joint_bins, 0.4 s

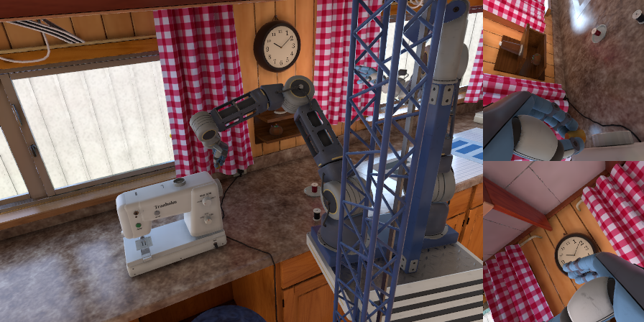R joints 15 3 -8 122 115 88 -55, 618 -94 584, 9 99 9, 91 -11 41, 81, tips 13 -10 103, 18 89 104, 3 90 105, -11 90 102. L joints 10 40 -82 102 -105 -97 30, 496 493 345, 19 23 -95, -76 65 0, 8, tips 13 -27 105, 20 -47 105, 5 -49 105, -8 -35 48. Torso joints 709. Camera -547 540 833, 90 -12 -42, -17 -98 -8

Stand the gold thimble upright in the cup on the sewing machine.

128 128 128 128 128 128 128 255 128 128 128 128 128 128 128 128 128 128 128 128 182 152 146 70 155 126 171 0 127 127 128 128 128 128 128 128 128 128 127 127 128
